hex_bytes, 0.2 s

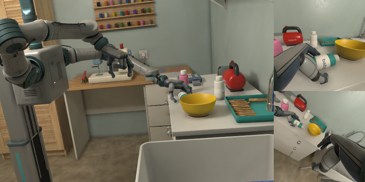R -92 235 1119, 1 100 -1, 99 -1 -14, 55, tips 15 13 122, 24 83 123, 7 82 123, -9 32 78, -19 32 71. L 189 431 1316, 21 71 -67, -97 26 -2, 68, tips 15 -6 122, 21 -89 123, 4 -89 123, -13 -90 120, -28 -90 104. Camera 1317, -3 27 96, 99 11 0

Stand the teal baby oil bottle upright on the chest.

80080080080080080069B8008008008008008008008008008008008008008008008567FD81B7BC6247ED447800800800800800800800800800800800800800800800
